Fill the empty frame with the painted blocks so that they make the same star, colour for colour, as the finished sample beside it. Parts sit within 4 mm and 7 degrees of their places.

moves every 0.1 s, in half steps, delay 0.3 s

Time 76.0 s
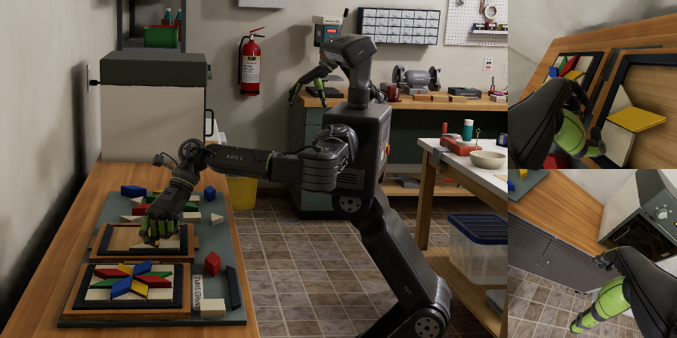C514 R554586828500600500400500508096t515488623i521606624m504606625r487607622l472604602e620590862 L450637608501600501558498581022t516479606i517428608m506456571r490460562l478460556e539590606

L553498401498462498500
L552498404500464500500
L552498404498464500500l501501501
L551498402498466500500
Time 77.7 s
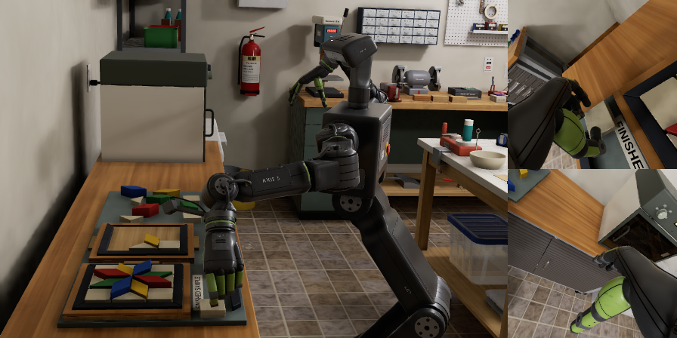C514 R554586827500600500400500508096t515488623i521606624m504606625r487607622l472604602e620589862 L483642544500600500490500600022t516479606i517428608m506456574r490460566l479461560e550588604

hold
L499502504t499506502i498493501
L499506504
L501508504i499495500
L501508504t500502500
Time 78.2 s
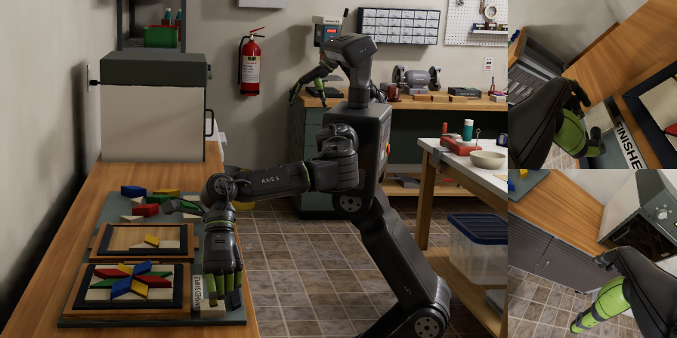C514 R554586827500600500400500508096t515488623i521606624m504606625r487607622l472604602e620589862 L483643544500600500490500600023t516479607i517427608m506456574r490460566l479461560e549588604

L500508502
L500508502
L498510502
L498508502
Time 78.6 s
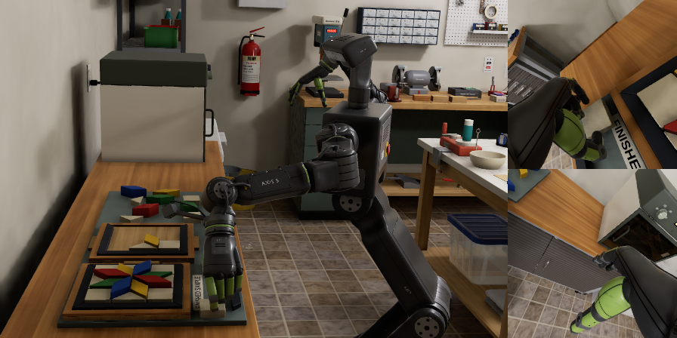C514 R554586827500600500400500508096t515488623i521606624m504606625r487607622l472604602e620589862 L483645545500600500490500600032t516485608i516421608m506456574r490460566l479461560e549588604

hold
hold
L500498502
hold
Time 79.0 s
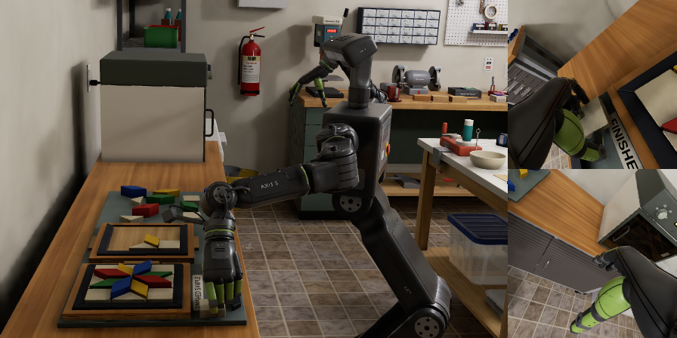C514 R554586827500600500400500508096t515488623i521606624m504606625r487607622l472604602e620589862 L483647545500600500490500600032t516485608i516421608m506456574r490460566l479461560e549588604

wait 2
Lt501495498i501505499
hold
Lt500498500i500499500
Li500502500r500500499l500500499
Lt499497500i500505499m500500497r500500497l500500498
Lt500495499i501507498l501500497
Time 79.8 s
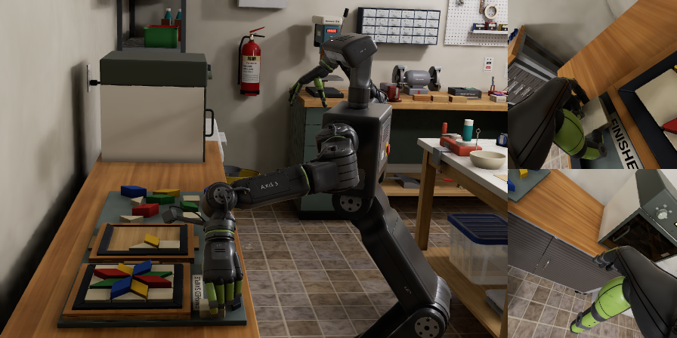C514 R554586827500600500400500508096t515488623i521606624m504606625r487607622l472604602e620589862 L483647545500600500490500600029t517483607i516423608m506456574r490460566l479461560e549588604

Lt500494499m500500497r500500497
Lt501492498i501508498m500500497r500500497l501499497
L499496504i501507498m500500497r500500497
L499492504m500500497r500500497l500500498
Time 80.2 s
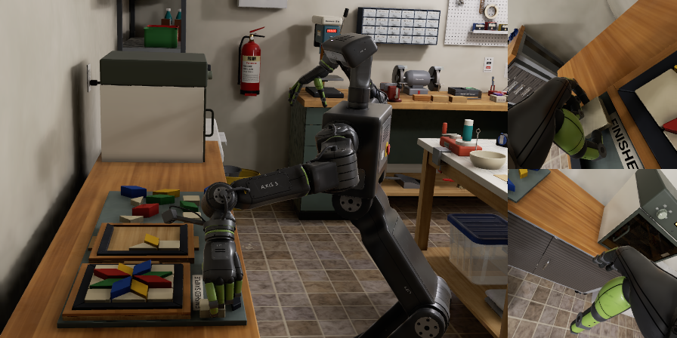C514 R554586827500600500400500508096t515488623i521606624m504606625r487607622l472604602e620589862 L483647545500600500490500600029t516483607i516424608m506456571r490460564l479461557e549588604

L500482502m500500497r500500497l500500498
L498472502
L489458515m500500497r500499498l500499498
L472446534
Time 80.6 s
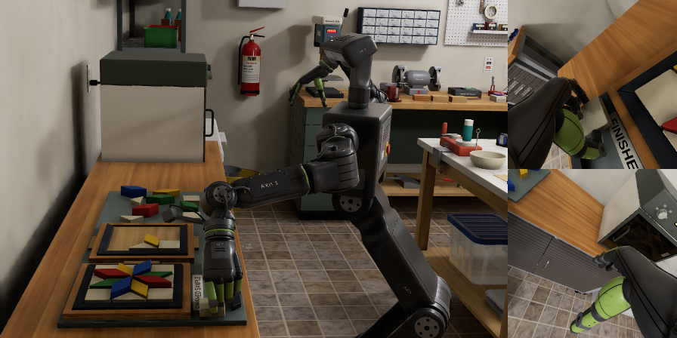C514 R554586827500600500400500508096t515488623i521606624m504606625r487607622l472604602e620589862 L483647545500600500490500600028t516483607i516424607m506456568r491460560l479461554e549588604

L451450561
L430468586m500499498r499499499l500499499
L418486599
L413496604
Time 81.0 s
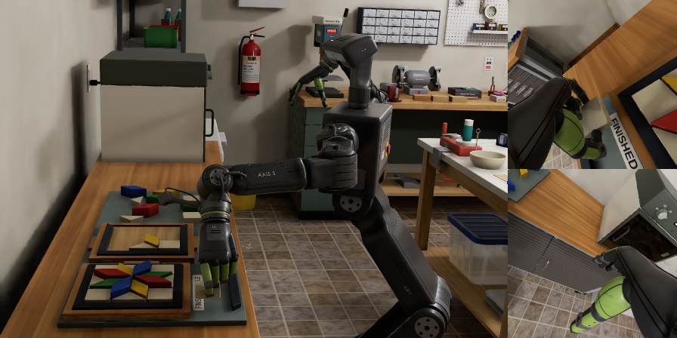C514 R554586827500600500400500508096t515488623i521606624m504606625r487607622l472604602e620589862 L479637549500600500490500600028t516483607i516424607m506456564r491459558l479460552e549588604

L413498604500502500500r500499499
L415498603
L416498605
L415498603
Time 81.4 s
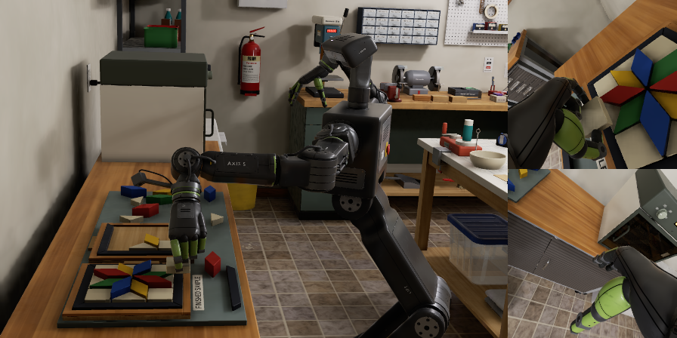C514 R554586827500600500400500508096t515488623i521606624m504606625r487607622l472604602e620589862 L462635570500600500490500600029t516483607i516424607m506455563r490459557l478459551e537590606

L415498603e412512551
L417498603e414506559
L422500598500502502500e421504561
L430506586
